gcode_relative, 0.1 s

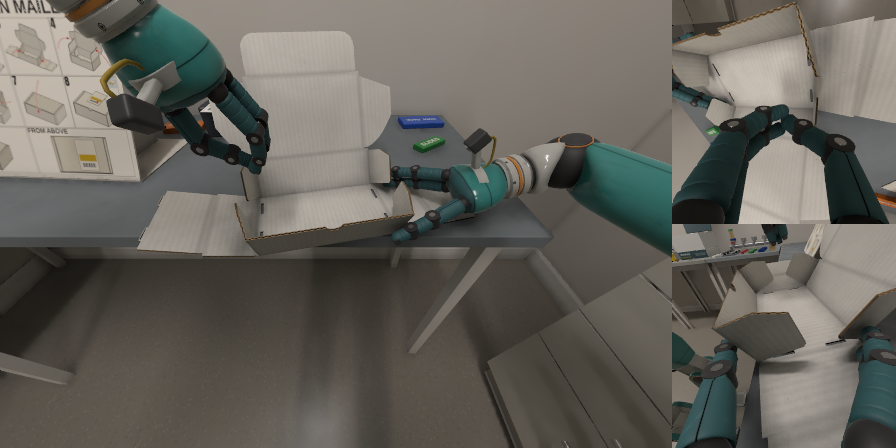R 460 -96 787, -4 95 -32, 100 2 -4, 126, tips 0 -64 151, 12 88 140, -12 88 140. L 454 110 875, 28 -30 -91, 6 95 -30, 0, tips 0 5 144, 12 -3 146, -12 -5 146. Base. Head 0 45. Camera 189 0 1018, 71 0 -71, 0 -100 0

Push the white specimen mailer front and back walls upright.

T1 G91 G1 X0.1 Y-0.9 Z1.2
T1 M100 (thumb) 0.0 -18.4 -10.1
T1 M100 (index) 0.0 -3.7 1.4
T1 M100 (middle) 0.0 -5.4 1.2
T2 G91 G1 X2.0 Y-3.8 Z-0.9 A1.0 B0.5 C1.0 S0.0
T2 M100 (thumb) 0.0 2.5 -0.3
T2 M100 (index) 0.0 -3.3 0.1
T2 M100 (middle) 0.0 -2.0 -0.2
